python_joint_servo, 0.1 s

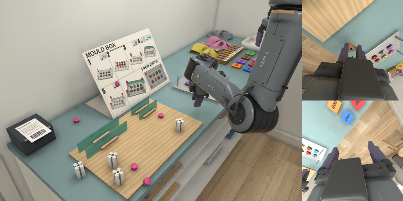R joints 36 -4 -7 66 3 -102 5, 618 -169 197, 0 0 -100, 0 -100 0, 94. L joints -15 13 10 107 -55 -69 136, 374 295 61, 27 -3 -96, 96 -8 27, 27. Torso joints 652. Base. Camera -431 673 655, 81 -18 -57, -21 -98 1
right.servo_j([0.624, -0.075, -0.123, 1.159, 0.050, -1.787, 0.095])
right.gripper.move(0.094)
left.servo_j([-0.261, 0.220, 0.166, 1.860, -0.958, -1.196, 2.380])
left.gripper.move(0.027)
torso.move(0.652)
base.move(0.000, 0.000, 0.000)

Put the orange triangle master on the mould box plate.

right.servo_j([0.624, -0.075, -0.122, 1.161, 0.049, -1.790, 0.095])
left.servo_j([0.036, 0.063, 0.267, 1.599, -1.274, -1.409, 2.218])
left.gripper.move(0.000)
torso.move(0.651)
